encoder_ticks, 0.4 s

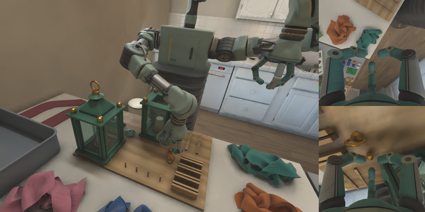R joints 86 -9 -112 68 -107 89 4, 465 97 46, -9 -8 -99, -69 -71 12, 29, tips 0 -23 133, 19 11 133, -20 11 133. L joints 137 68 -112 115 -112 129 -124, 369 371 361, 0 0 -100, -56 -83 0, 29, tips 0 23 133, 19 -11 133, -20 -11 133. Torso joints 392. Base. Camera 963 186 530, -83 -27 -50, -36 93 9
3029,1947,775,2825,827,3057,2093,29,0,-23,133,19,11,133,-20,11,133,3604,2820,773,3358,778,3512,641,29,0,23,133,19,-11,133,-20,-11,133,392,0,0,2048

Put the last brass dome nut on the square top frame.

2995,1933,760,2788,818,3038,2081,29,0,-22,133,20,10,132,-20,11,133,3604,2819,773,3358,778,3512,641,29,0,23,133,19,-11,133,-20,-11,133,392,0,0,2048
